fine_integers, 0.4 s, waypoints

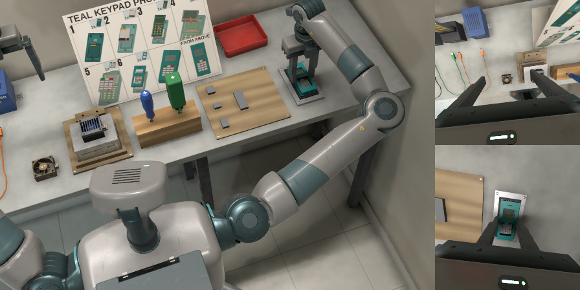R 505 -583 40, 0 0 -100, 0 -100 0, 50. L 581 212 264, 0 0 -100, 0 -100 0, 128. Base. Camera -477 -65 1286, 55 -13 -83, -31 -95 -6
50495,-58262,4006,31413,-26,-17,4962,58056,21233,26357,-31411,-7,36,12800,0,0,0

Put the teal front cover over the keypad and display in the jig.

50565,-58259,3428,31413,-28,-17,4485,58049,21246,26351,-31420,-7,21,12800,-19,8,1
